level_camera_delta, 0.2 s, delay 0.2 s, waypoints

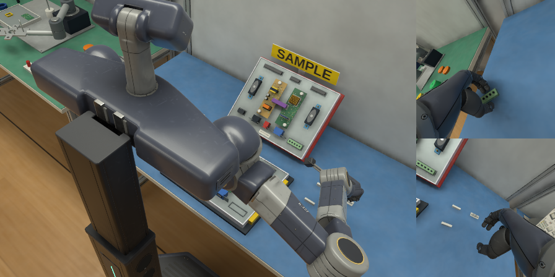R 420 1025 700, 0 100 0, 77 0 63, 40, tips 15 20 124, 24 74 125, 6 74 125, -10 40 66, -21 39 59. L -323 1161 1420, 0 100 -1, 7 -1 -100, 30, tips 15 -25 125, 23 -69 125, 7 -69 126, -10 -40 66, -21 -39 59. Base. Camera 1978, 1 73 68, 100 -1 0

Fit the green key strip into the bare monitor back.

R500500500500500500500t500500500r500500500l500500500 L500500500500500500488t500494500i500506500m500506500r500500500l500500500 B500500500
